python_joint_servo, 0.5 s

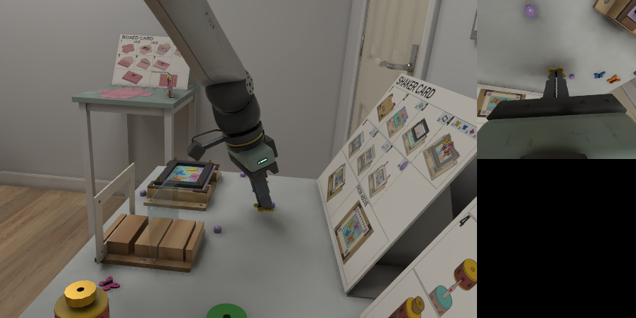R joints 64 48 21 93 -44 26 48, 455 -491 40, 19 -30 -93, 88 48 2, 3. Torso joints 467. Base. Camera -217 -504 342, 94 9 -32, 11 -99 5
arm.servo_j([1.109, 0.836, 0.371, 1.626, -0.776, 0.449, 0.832])
arm.gripper.move(0.003)
torso.move(0.467)
base.move(0.000, 0.000, 0.000)

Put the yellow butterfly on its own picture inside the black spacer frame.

arm.servo_j([0.989, 0.764, 0.427, 1.681, -0.730, 0.461, 1.007])
arm.gripper.move(0.000)
